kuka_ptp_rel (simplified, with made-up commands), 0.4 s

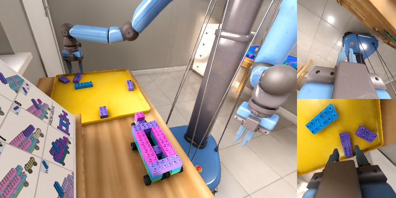R joints 47 34 59 0 -92 -99, 458 -617 59, 0 0 -100, 79 -62 0, 52. L joints 12 -20 132 0 -112 -12, 292 261 94, 0 0 -100, 0 -100 0, 12. Torso joints 664. Base. Camera 773 262 472, -61 -55 -57, -70 71 7

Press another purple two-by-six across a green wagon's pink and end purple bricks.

R: PTP_REL {A1 -0.12, A2 0.28, A3 -2.32, A4 -0.01, A5 2.05, A6 0.12}
L: PTP_REL {A1 0.07, A2 0.00, A3 -0.01, A4 0.02, A5 0.01, A6 -0.06}
